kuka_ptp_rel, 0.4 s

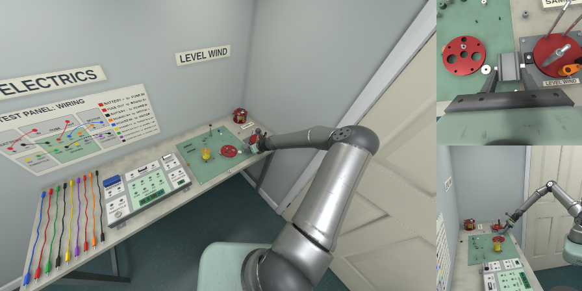R joints 41 56 40 100 7 6 -64, 677 -26 27, 53 37 -76, 57 -82 0, 51. Torso joints 530. Head 2 45. Camera 14 153 720, 70 3 -71, 4 -100 0

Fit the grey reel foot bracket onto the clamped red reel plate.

PTP_REL {A1 -1.04, A2 -5.90, A3 -1.19, A4 -1.86, A5 8.42, A6 5.67, A7 11.37}
GRIP(40.6)
